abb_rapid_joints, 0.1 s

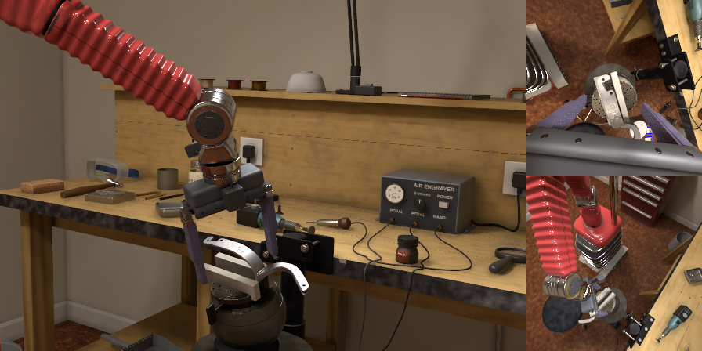R joints -42 24 98 19 48 -119, 437 459 188, -1 32 -95, 52 81 27, 128. Camera 1026 -427 510, -51 84 -16, 85 53 3
MoveAbsJ [-41.5,23.8,98.0,19.5,47.7,-119.1], vmax, fine, tool0;
g_MoveTo 127.7;

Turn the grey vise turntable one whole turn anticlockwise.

MoveAbsJ [-40.2,19.9,96.4,18.2,53.4,-118.1], vmax, fine, tool0;
